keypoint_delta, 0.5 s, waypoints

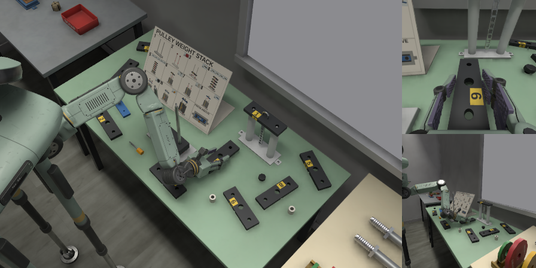R 55 1378 852, 67 43 60, 67 -1 -74, 54. Base. Camera 1418, -1 82 57, 100 1 0

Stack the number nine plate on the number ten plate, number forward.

R495317502561497448514497440 B500500500
